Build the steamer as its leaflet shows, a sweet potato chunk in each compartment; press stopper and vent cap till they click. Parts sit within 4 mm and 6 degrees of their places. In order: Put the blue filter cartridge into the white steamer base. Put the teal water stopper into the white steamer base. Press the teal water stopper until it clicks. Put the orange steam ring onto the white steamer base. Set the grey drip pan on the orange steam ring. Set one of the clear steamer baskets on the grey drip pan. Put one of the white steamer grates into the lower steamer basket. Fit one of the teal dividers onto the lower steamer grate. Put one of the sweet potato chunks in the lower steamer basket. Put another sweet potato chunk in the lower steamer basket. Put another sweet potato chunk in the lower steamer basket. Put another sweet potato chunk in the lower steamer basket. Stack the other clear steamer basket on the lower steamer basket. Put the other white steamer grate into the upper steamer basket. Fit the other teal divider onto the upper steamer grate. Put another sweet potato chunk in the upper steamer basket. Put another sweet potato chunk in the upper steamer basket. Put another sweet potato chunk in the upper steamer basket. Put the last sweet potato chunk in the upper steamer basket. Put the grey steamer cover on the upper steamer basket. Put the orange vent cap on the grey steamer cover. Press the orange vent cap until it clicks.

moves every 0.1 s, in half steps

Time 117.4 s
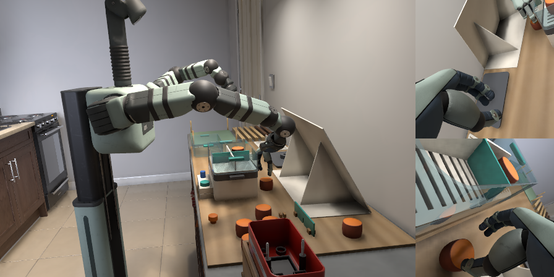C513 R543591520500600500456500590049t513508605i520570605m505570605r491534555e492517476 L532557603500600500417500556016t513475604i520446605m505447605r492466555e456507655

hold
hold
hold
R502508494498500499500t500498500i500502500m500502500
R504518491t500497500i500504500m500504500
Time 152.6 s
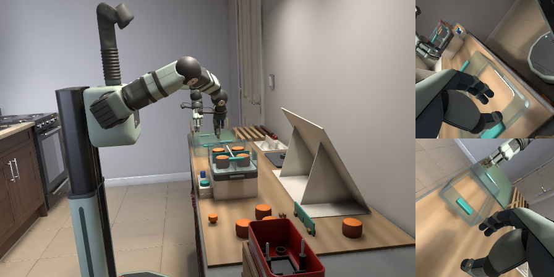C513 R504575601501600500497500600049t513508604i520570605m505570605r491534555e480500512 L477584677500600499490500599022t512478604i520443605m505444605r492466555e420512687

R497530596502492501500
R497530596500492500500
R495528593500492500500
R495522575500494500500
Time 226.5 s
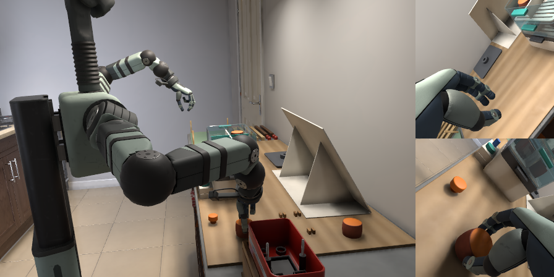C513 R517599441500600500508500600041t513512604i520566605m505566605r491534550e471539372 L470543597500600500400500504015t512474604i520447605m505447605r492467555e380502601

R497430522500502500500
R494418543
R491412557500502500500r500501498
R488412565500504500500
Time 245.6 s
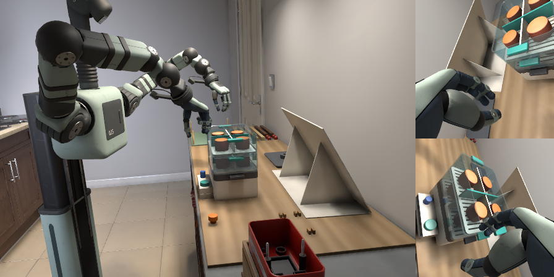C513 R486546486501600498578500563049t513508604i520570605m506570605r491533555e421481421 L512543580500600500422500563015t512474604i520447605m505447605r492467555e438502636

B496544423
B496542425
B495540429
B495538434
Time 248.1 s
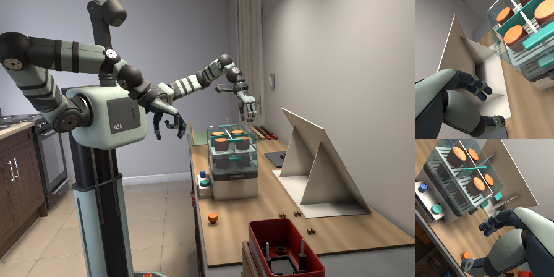C513 R466546481500600497597501523049t513508604i520570605m506570605r491533555e378481453 L536555572500600499449501586039t512486604i520435605m505434605r492467555e488516646

L540554565501490498500t500510500i500491500m500491500
L546556560501490498500
L550556553500488500500
L557556548500488500500
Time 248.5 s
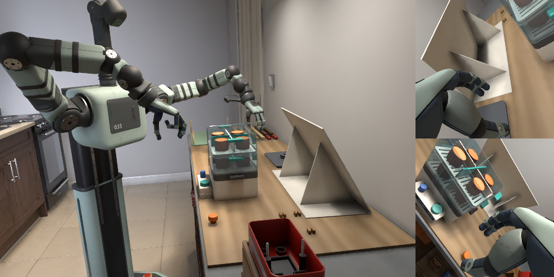C513 R466546480500600497597501523049t513508604i520570605m506570605r491533555e378481453 L546568586500600499442500582057t512496604i520426605m505426605r492467555e486525650

L564556541501488498500
L567556533501488498500
L570554526500488500500
L575552519500488500500
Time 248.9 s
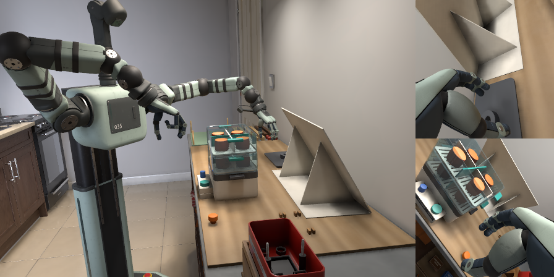C513 R466546481500600497597501523049t513508604i520570605m506570605r491533555e378481453 L562581594499600500435499576057t512496604i520426605m505426605r492467555e489522646

L577550513498488499500
L574546506498490499500
L561538504500492500500
L543528501501494498500
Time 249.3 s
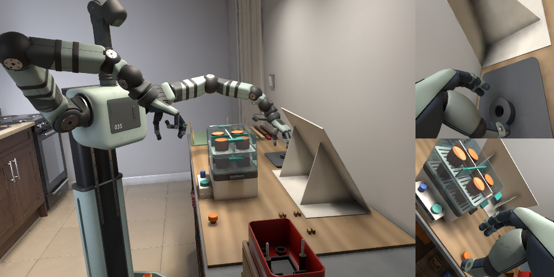C513 R466546480500600497597501523049t513508604i520570605m506570605r491533555e378481453 L578591597499600500430499571057t512496604i520426605m505426605r492467555e499519633

L521512498500496497500
hold
L496496499
hold
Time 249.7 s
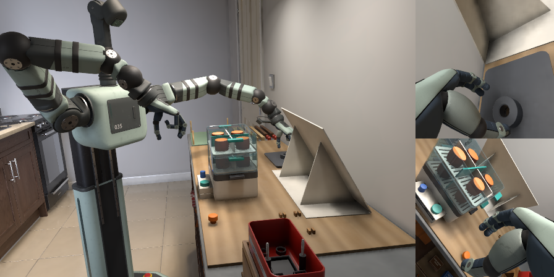C513 R466546480500600497597501523049t513508604i520570605m506570605r491533555e378481453 L581593597500600500428500570057t512496604i520426605m505426605r492467555e500520630

hold
hold
L497498498
L495498497
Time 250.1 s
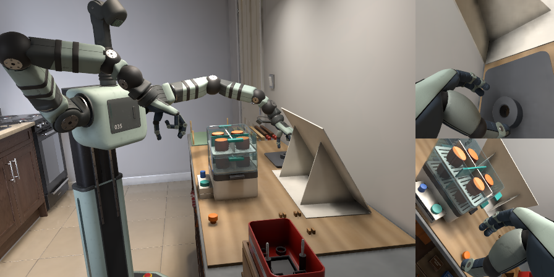C513 R466546480500600497597501523049t513508604i520570605m506570605r491533555e378481453 L581593597500600500428500570057t512496604i520426605m505426605r492467555e500520630

hold
hold
hold
L495516504
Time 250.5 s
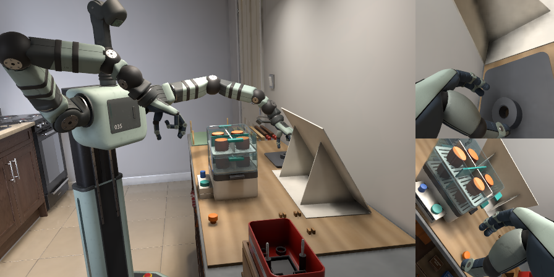C513 R466546480500600497597501523049t513508604i520570605m506570605r491533555e378481453 L581594597500600500428500570057t512496604i520426605m505426605r492467555e500520630

L495536507500498500500
L498542506
L499536502
L497520500
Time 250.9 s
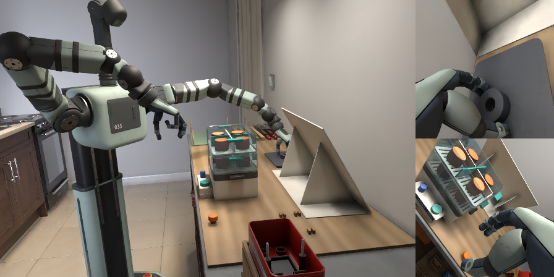C513 R466546480500600497597501523049t513508604i520570605m506570605r491533555e378481453 L581603598500600500428500569057t512496604i520426605m505426605r492467555e501524629

hold
hold
L496496499
hold
Lt500496500i500503500m500504500
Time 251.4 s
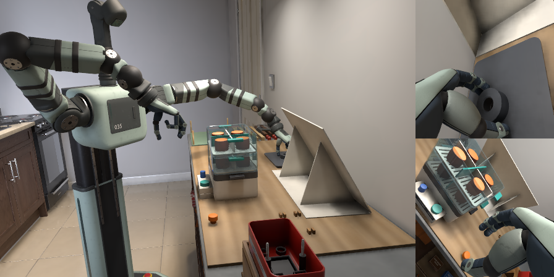C513 R466546480500600497597501523049t513508604i520570605m506570605r491533555e378481453 L581603598500600500428500569057t512496604i520426605m505426605r492467555e501524629

Lt500492500i500506500m500507500
Lt500489500i500509500m500510500
Lt500490500i500511500m500510500
Lt501496500i500502500m500501500
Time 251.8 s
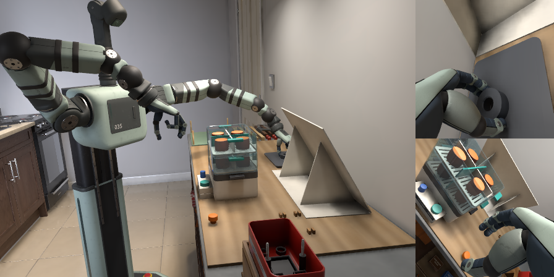C513 R466546480500600497597501523049t513508604i520570605m506570605r491533555e378481453 L581603598500600500428500569040t512487604i520434605m505434605r492466554e501524629

Lt501489498i499503499m500504498r500499498
Lt502480496i499506498m500507497r500500497
Lt502480496i499508499m500509498
Lt502479495i499512498m500512497r500500498
Lr500500498
Lr500500498
Lr500500498
hold
Lr500499498
hold
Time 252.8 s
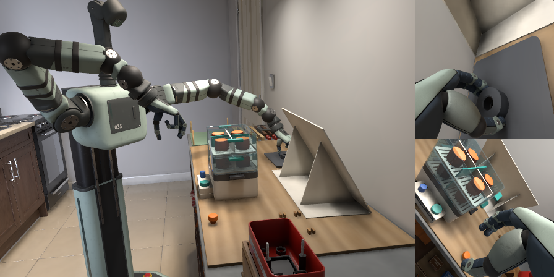C513 R466546480500600497597501523049t513508604i520570605m506570605r491533555e378481453 L581603598500600500428500569039t512486604i520434605m505435605r492466549e501524629

hold
L497494500
Lr500499499
hold
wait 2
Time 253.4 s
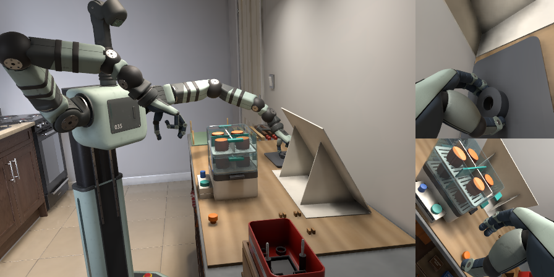C513 R466546480500600497597501523049t513508604i520570605m506570605r491533555e378481453 L581603598500600500428500569039t512486604i520434605m505435605r492464547e501524629

L496496499e503492492
Le504484488
L497496498e505484486
L497496500e504482483
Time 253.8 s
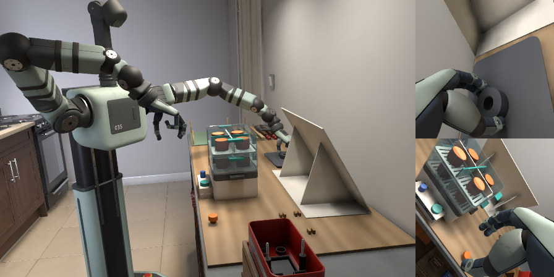C513 R466546480500600497597501523049t513508604i520570605m506570605r491533555e378481453 L581603598500600500428500569039t512486604i520434605m505435605r492464547e502522628

Le507482480
L496498502e506488482
Le507490480
L494498501500498500500e506488477
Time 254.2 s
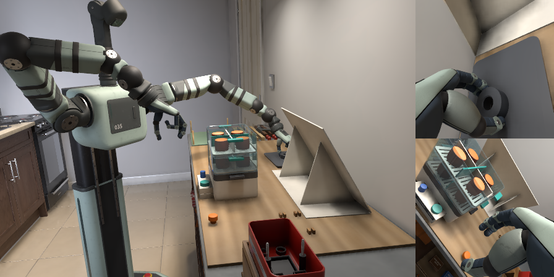C513 R466546480500600497597501523049t513508604i520570605m506570605r491533555e378481453 L581603598501600500428500570039t513486604i520434605m505435605r492464547e503518624

Le509488474
L496498502e510494473
Le509498470
Le508500471
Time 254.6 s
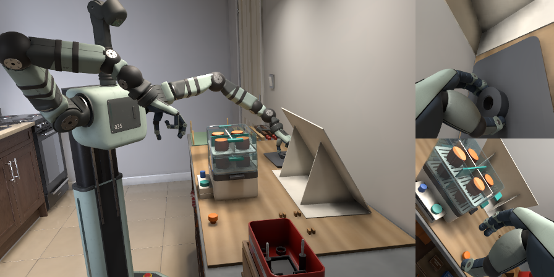C513 R466546480500600497597501523049t513508604i520570605m506570605r491533555e378481453 L581603598501600500428501569038t513486604i520434605m505435605r492464547e505516618

L496498502e510504473
L498498503e507506473
Le508510471
L498498503500498500500e507510473
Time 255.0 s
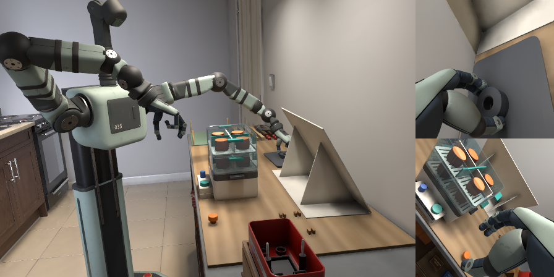C513 R466546480500600497597501523049t513508604i520570605m506570605r491533555e378481453 L581603598501600500428501569038t513486604i520434605m505435605r492464547e507516613

Le508514471
L496494502e507514473
L493470500e500484480
L487440498
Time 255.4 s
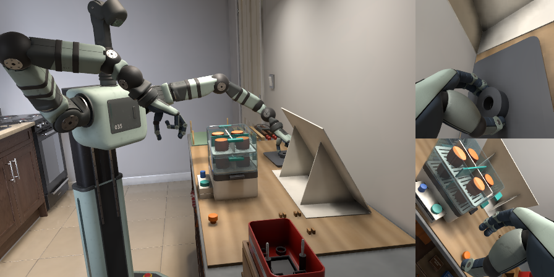C513 R467546480500600497597501523049t513508604i520570605m506570605r491533555e378480453 L581601598500600500428500569039t513486604i520434605m505435605r492464547e508516608

L460422494
L431418493
L416418494
L411426493
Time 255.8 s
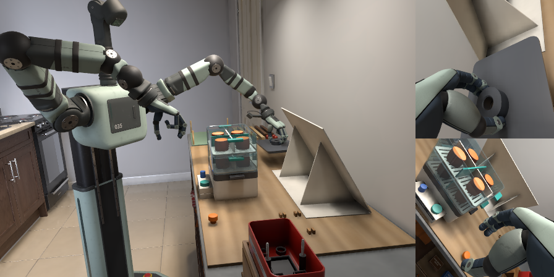C513 R466546480500600497597501523049t513508604i520570605m506570605r491533555e378480453 L569584597501600500428501569039t513486604i520434605m505435605r492464547e501494602

L411428490
L413428487
L418426481500502503500
L422422471t500479496m500511498e433440452
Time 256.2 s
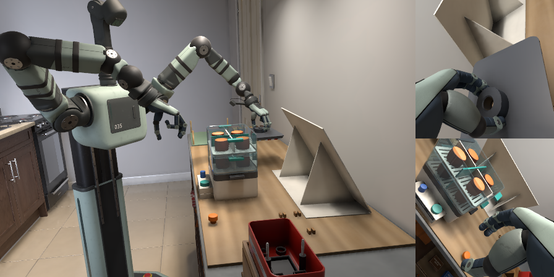C513 R466546481500600497597501523049t513508604i520570605m506570605r491533555e378480453 L551568594501600500428501569039t513486604i520434605m505435605r492464547e488476595

L424420465e429446444
L427420460
L430422460
L431424458
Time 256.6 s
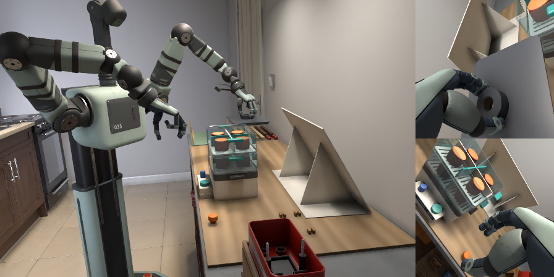C513 R466546480500600497597501523049t513508604i520570605m506570605r491533555e378481453 L535551585500600500428500569039t511486605i520435605m505435605r492464547e470464584

L431432448500502503500e407468465
L433444435t502478495
L445464419500502500500
L457482405
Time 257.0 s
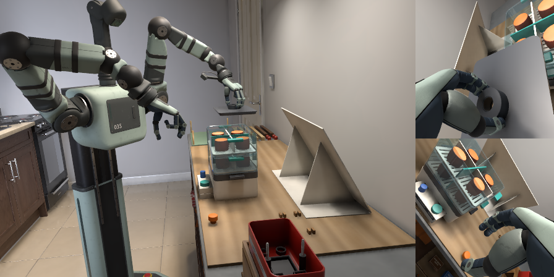C513 R466546480500600497597501523049t513508604i520570605m506570605r491533555e378481453 L522539571500600500429500570039t511486605i520435605m505435605r492464547e450459574

L470492397500502503500
L481496396e460508469
L490496397e471498496
L497494397e485496504
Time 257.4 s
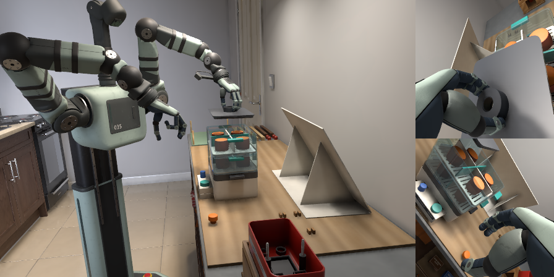C513 R466546480500600498597501523049t513508604i520570605m506570605r491533555e378481453 L517538546498600501429498571039t511486605i520435605m505435605r492464547e440461566

L502498398500500500500e505498503
L504504402e519500504
L504522429e531502505
L503538465t503478495i498511499m500511497e534502507
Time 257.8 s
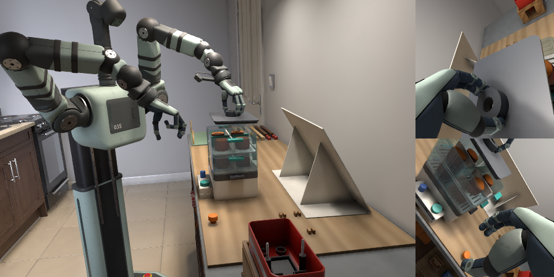C513 R466546480500600498597500523049t513508604i520570605m506570605r491533555e378481453 L518540526498600501429498571039t511486605i520435605m505435605r492464547e443461567

L500530490500502497500e525502506
hold
hold
hold
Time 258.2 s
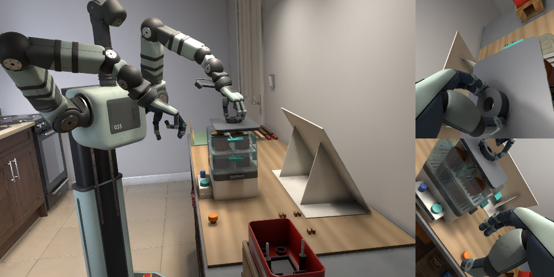C513 R466546480500600497597500523049t513508604i520570605m506570605r491533555e378481453 L518544524499600500430499571039t512486605i520435606m505435605r492464547e446461568

hold
hold
L500500503
L501500506
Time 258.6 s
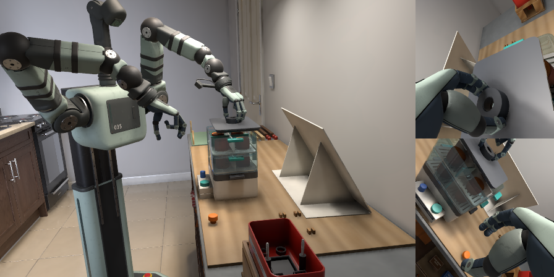C513 R466546480500600498597500523049t513508604i520570605m506570605r491533555e378481453 L518544524499600501430499571039t512486605i520435606m505435605r492464547e446461568

L501500506
hold
L499498502
hold
L497498500
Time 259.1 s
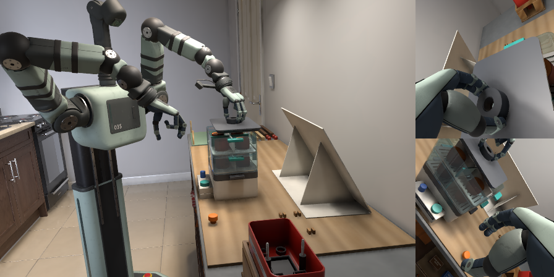C513 R466546480500600498597500523049t513508604i520570605m506570605r491533555e378481453 L518545524499600501430499571039t512486605i520435606m505435605r492464547e446461568

L494500498
L492500497499500502500
L492500494e507498505
L492500494e507498505
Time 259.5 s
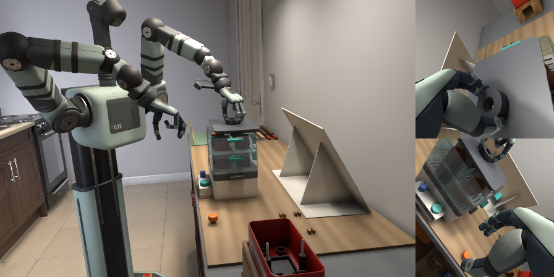C513 R466546480500600498597500523049t513508604i520570605m506570605r491533555e378481453 L517545523498600500430499571039t512486605i520435606m505435605r492464547e446461568

L492502494498502499500e503500502
L492502494e504500501
L492500494e504500501
L491502496e503500500
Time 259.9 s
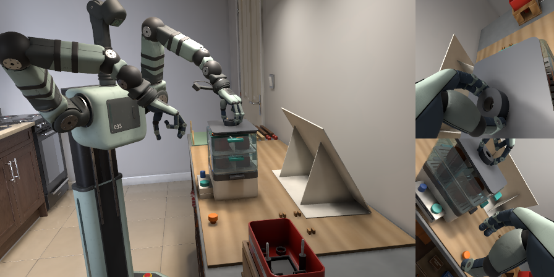C513 R466546480500600497597500523049t513508604i520570605m506570605r491533555e378480453 L516546521498600500431499572039t512486605i520435606m505435605r492464547e447460569

L492504497
L495504497
L495506497
L496508499
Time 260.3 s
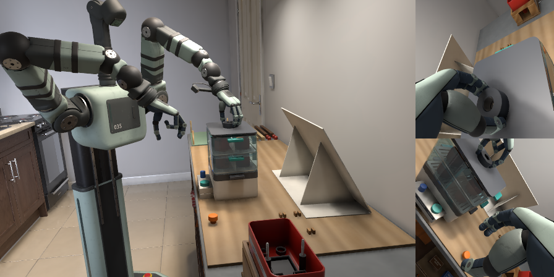C513 R466546480500600498597500523049t513508604i520570605m506570605r491533555e378480453 L515548520498600499431499572039t512486605i520435606m505435605r492464547e447461568

L496510502
L498510503e515502506
L498506503
hold
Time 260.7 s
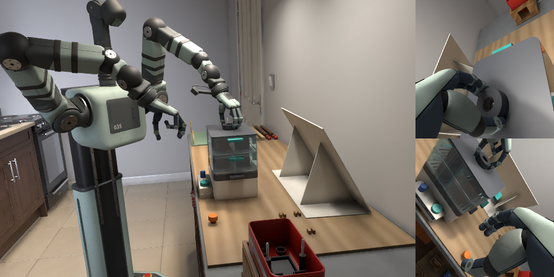C513 R466546480500600497597500523049t513508604i520570605m506570605r491533555e378481453 L514549520499600499431500572039t512486605i520435606m505435605r492464547e448461569

hold
L499498502500500500500
hold
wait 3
R487494481500504500500 Lt500488498i500506499m500506499
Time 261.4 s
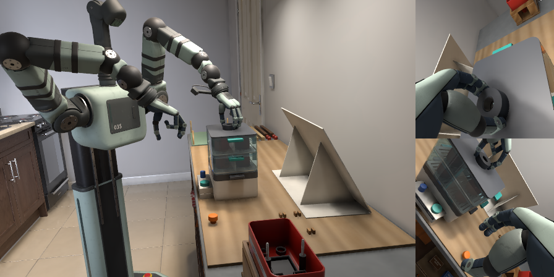C513 R466546480500600497597501523049t513508604i520570605m506570605r491533555e378481453 L514549520499600499431500572039t512486605i520435606m505435605r492464547e448461569

R477490457500510500500 Lt500499500i500501500m500501500
R467486437500514500500 Lt500501500i500499500m500499500
R459484424500518500500
R458482421503518500500 Lt500500499i500499500m500499500
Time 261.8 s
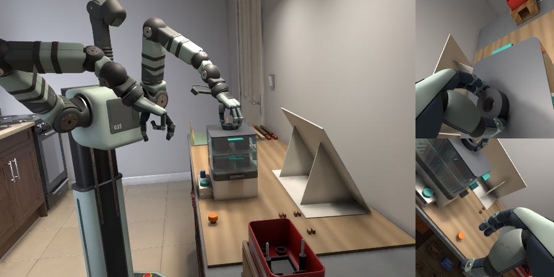C513 R458543464500600498599500511049t513508604i520570605m506570605r491533555e368484450 L514549520499600499431500572043t512489605i520433606m505433605r492464547e448461569

R458482421502518501500 Lt500501500i500499500m500499500
R458484421500518500500 Lt500504500i499495500m500495500
R458484421500518500500e463526490 Lt501507500i500494500m500492500r500501504
R458482421500518500500e473532486 Lt501504500i500496500m500495500r500502505
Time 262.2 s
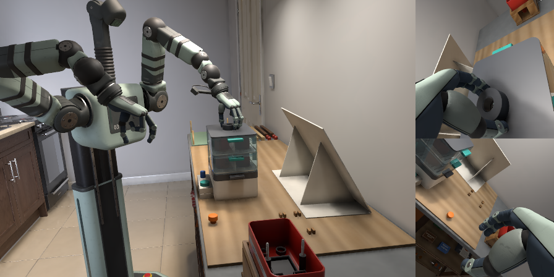C513 R449539446501600500600499498049t513508604i520570605m506570605r491533555e357489448 L514549519499600499431500572053t512493605i520428606m505427605r492465549e448461569

R461482423500518500500e478528489 L500496503m500499500r500502505
R467488440500514503500e487520493 L499472504r500501504
R476490461499510502500e496516492 L499444502r500500503
R488492482 L493434483500502500500
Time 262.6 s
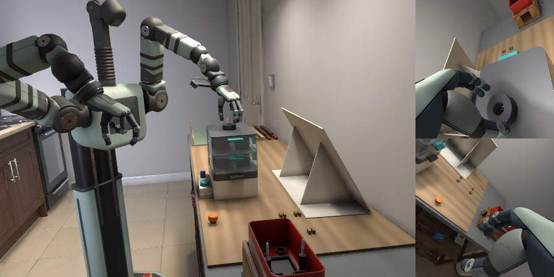C513 R443536433500600500599500488049t513508604i520570605m506570605r491533555e353495446 L514541519499600499431500572054t513494605i520428606m505428605r492467554e445459571

R495496497 L485440455500504500500
L478472428500506500500r500500501e505506489
L473506407500506500500t500499500e530512482
L473520400501506498500e541518473
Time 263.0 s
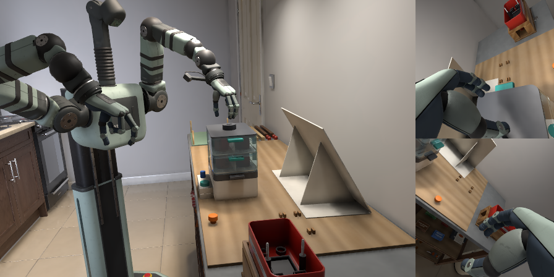C513 R443536433500600500599500488049t513508604i520570605m506570605r491533555e353495446 L509537501499600500434499575054t513494605i520428606m505428605r492466555e446460569

L472522401501508498500e544522465
L472532409498508499500e546528459
L474550420498506499500e547536452
L479570436500504497500e546544449
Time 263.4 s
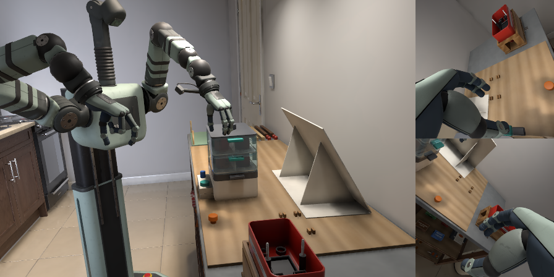C513 R443536433500600499599500488049t513508604i520570605m506570605r491533555e353495446 L503546481499600500438500578053t513493605i520428606m505428605r492466556e456466561

L484588450500504497500e541550446
L487594456498504499500e540558445
L489594457500504500500e538564446
L486596458500504500500e540572447
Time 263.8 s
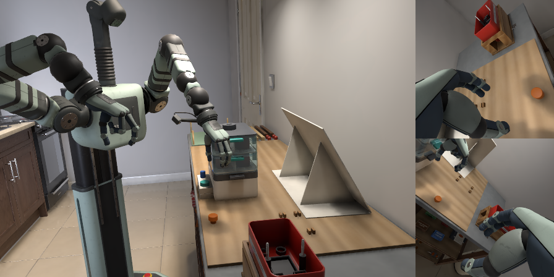C513 R443536433500600500599500488049t513508604i520570605m506570605r491533555e353495446 L501568470499600501440499580053t513493605i520428606m505428605r492466556e465478549

L486594458498504499500e538578451
L486594458e537588452
L486590458498504499500e535594458
L487576466e524586466
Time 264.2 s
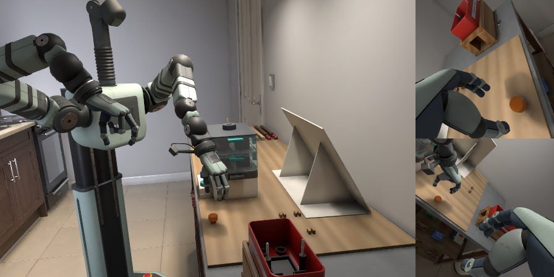C513 R443536433500600500599500488049t513508604i520570605m506570605r491533555e353495446 L498589460500600500442499581053t513493605i520428606m505428605r492466556e473497539

L492554477
L495528489
hold
L499498504
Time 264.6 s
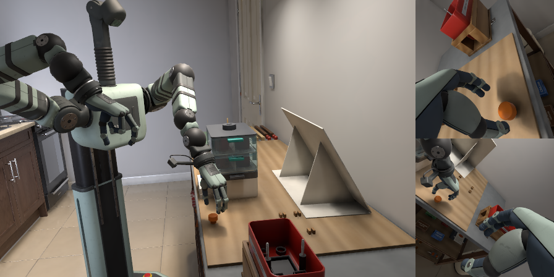C513 R443536433500600500599500488049t513508604i520570605m506570605r491533555e353495446 L497594457500600500442500581053t513493605i520428606m505428605r492466556e474505536

hold
hold
hold
R501498506
L499498504
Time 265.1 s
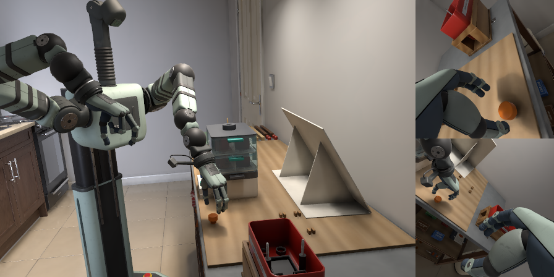C513 R443536433500600500599500488049t513508604i520570605m506570605r491533555e353495446 L497594458500600500442500581053t513493605i520428606m505428605r492466556e474505536

R501498506
hold
hold
L500498503
L498508503t500497500i500502500m500504500
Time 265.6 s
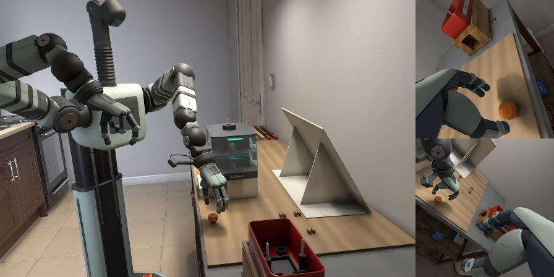C513 R443536433500600500599500488049t513508604i520570605m506570605r491533555e353495446 L497594458500600500442500581053t513493605i520428606m505428605r492466556e474505536

L494524505t500495500i500504500m500505500e512528497
L494534505500502500500m500505500e520538500
L498534503t500496500i500504500m501504500e518540498
L498524503i500501500m500501500e511530498
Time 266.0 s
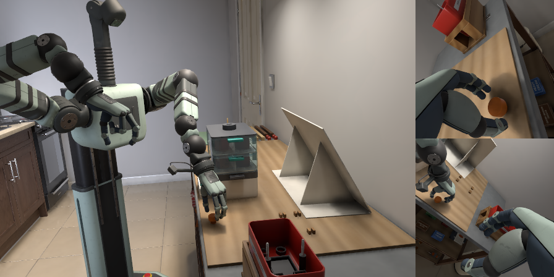C513 R443536433500600500599500488049t513508604i520570605m506570605r491533555e353495446 L496601458500600500442500582044t513489605i520432606m505433605r492466556e477511536

L499510504t500491499i500504499m500505499r500500498
Lt499500500i500501500m500501500r499500500
Lt499501500i500501500
Lm500498500r500500501
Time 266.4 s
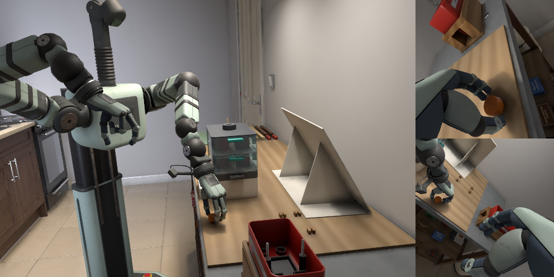C513 R443536433500600500599500488049t513508604i520570605m506570605r491533555e353495446 L496603458500600500442500581038t513486604i520434605m505435605r491466555e478512536

Lt500501500
Lt500498500i500502500m500502500
Lt500495500i500505500m500506500
Lt500492500i500508500m500509500
Lt500490500i500510500m500510500
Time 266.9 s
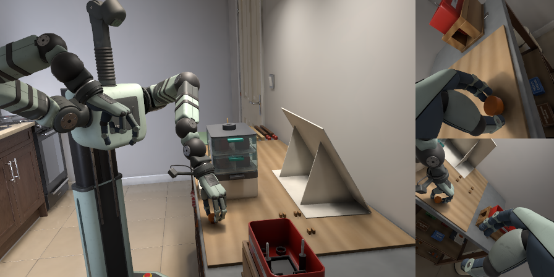C513 R443536433500600500599500488049t513508604i520570605m506570605r491533555e353495446 L496603458500600500442500581030t512482604i520439605m505440605r492466555e478512536

Lt500496500i500506500m500505500
Li500505500
Lt500496499i500502499m500502499
Lt501490497i499503498m500504498r500500498
